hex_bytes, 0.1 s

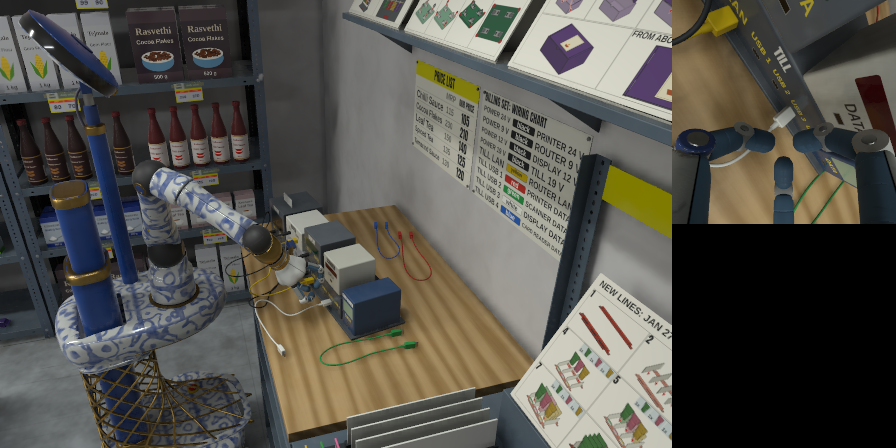R -77 859 1239, 53 81 25, 73 -29 -62, 20, tips 0 -18 132, 15 9 133, -16 9 132. Base. Camera 1790, -1 46 89, 100 2 0

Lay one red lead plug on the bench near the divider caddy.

83C8237A0800800800DCD800800800800800800800800800800800800
